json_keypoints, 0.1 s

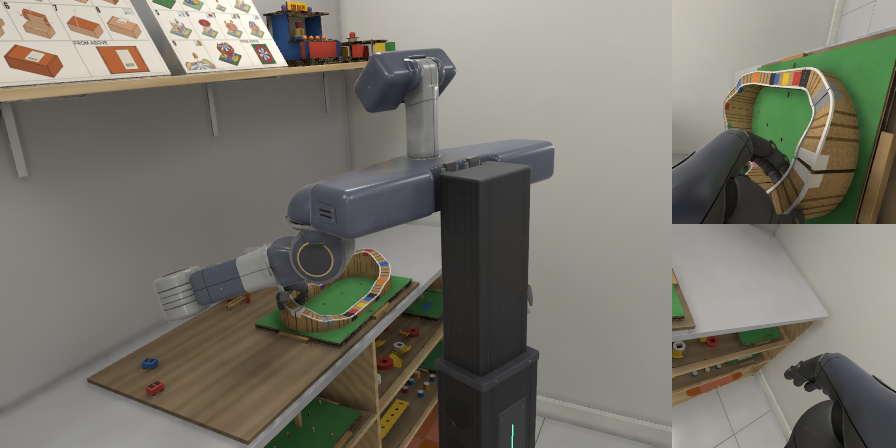R 299 -522 172, 0 0 -100, 83 -56 0, 96, tips 15 -12 123, 21 106 124, 4 106 125, -13 107 122, -28 104 102. L 535 41 93, 52 -3 -86, 8 100 1, 31, tips 15 -24 124, 23 -71 126, 7 -70 125, -10 -43 56, -22 -42 51. Base. Camera -689 716 725, 79 -55 -28, -59 -80 -8
{"right": {"points": [299.4, -521.1, 292.4, 251.1, -488.9, 172.4, 346.9, -554.3, 172.3], "thumb": [15.0, -12.0, 123.1], "index": [21.1, 105.7, 124.2], "middle": [4.0, 106.3, 125.3], "ring": [-12.5, 106.7, 121.6], "little": [-28.1, 104.4, 102.2]}, "left": {"points": [473.1, 44.3, 195.8, 536.9, 66.2, 93.3, 533.0, 14.9, 92.8], "thumb": [15.2, -23.8, 124.3], "index": [23.4, -70.6, 125.5], "middle": [6.5, -69.9, 125.3], "ring": [-10.5, -43.2, 56.1], "little": [-21.9, -41.7, 50.6]}, "base": [0.0, 0.0, 0.000]}

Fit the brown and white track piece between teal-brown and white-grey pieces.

{"right": {"points": [299.7, -521.3, 292.3, 251.4, -489.0, 172.3, 347.1, -554.5, 172.2]}, "left": {"points": [473.6, 44.1, 194.8, 537.3, 65.9, 92.2, 533.4, 15.0, 91.7], "thumb": [15.2, -22.8, 124.3], "index": [22.4, -71.6, 125.6], "middle": [6.5, -70.9, 125.3], "ring": [-10.7, -43.4, 56.0], "little": [-21.5, -41.7, 50.5]}}
